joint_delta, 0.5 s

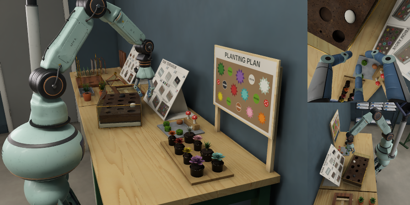R joints -23 29 100 -2 47 36, 463 201 161, -1 1 -100, 98 -20 -1, 37, tips 0 -27 147, 23 13 147, -23 13 146. Torso joints 317. Base. Camera 60 -1293 626, 27 91 -32, 95 -30 -4

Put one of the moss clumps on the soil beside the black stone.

R613577443504474345501t500500500i500500500m499500500 B500500500
